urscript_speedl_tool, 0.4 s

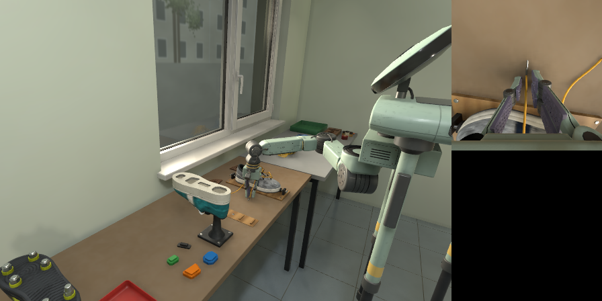R 151 656 1198, 0 100 0, -92 0 38, 18. Base. Camera 1439, 1 33 94, 100 -3 0

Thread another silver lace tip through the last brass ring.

speedl(in_tool([0.000, -0.001, 0.013, 0.00, 0.00, 0.00]), a=5)
rq_move(255)
set_base([0.000, 0.000, 0.000])
